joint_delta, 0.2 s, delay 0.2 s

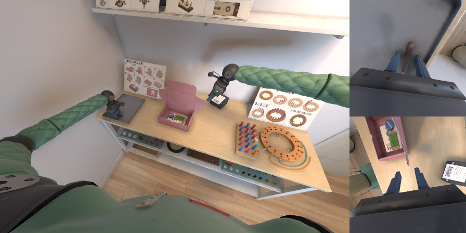R joints 85 46 -98 104 90 -60 -19, 780 -134 252, 7 33 -94, 97 -25 -2, 37. L joints 28 58 -42 87 63 -79 -78, 721 575 16, 0 -1 -100, -99 10 0, 39. Torso joints 847. Head 8 50. Camera 141 13 800, 63 9 -78, 14 -99 0

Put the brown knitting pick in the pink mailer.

L501499499499497498504468
